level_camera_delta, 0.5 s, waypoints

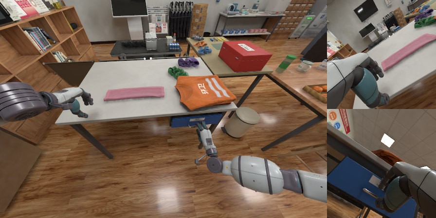R 249 679 413, -9 49 87, -6 -87 49, 27, tips 21 34 153, 30 82 154, 6 82 154. L -384 408 361, -2 99 17, 9 17 -98, 53, tips 22 -21 153, 30 -94 155, 6 -94 154. Base. Head -6 49. Camera 1351, 0 75 66, 100 0 0

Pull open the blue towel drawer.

R500506512500501501500t500500499i500500500m500499500 L500500500500500500499t500500500i500499500 B500500500 E500500
